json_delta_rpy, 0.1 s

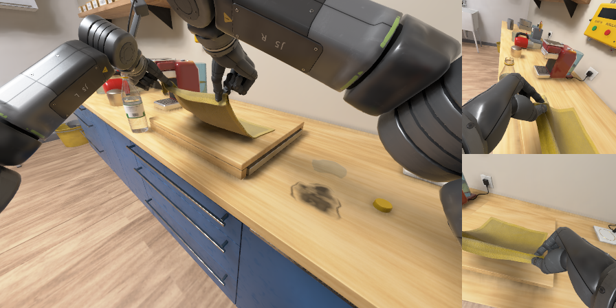R 652 -15 196, 37 24 -90, 61 -79 4, 0, tips 17 39 125, 16 54 126, 6 45 63, -10 43 56, -22 42 51. L 829 158 195, 59 -54 -60, -70 -71 -4, 0, tips 16 -36 125, 17 -51 126, 6 -45 63, -10 -43 56, -22 -42 51. Head -4 16. Camera 233 -5 296, 85 -7 -53, -7 -100 2

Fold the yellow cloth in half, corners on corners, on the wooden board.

{"right": {"position": {"x": -7.3, "y": 2.1, "z": 20.9}, "rotation": {"roll": 0.2, "pitch": -0.9, "yaw": 0.5}}, "left": {"position": {"x": -7.5, "y": 2.0, "z": 20.7}, "rotation": {"roll": 0.2, "pitch": -1.1, "yaw": -0.4}}}
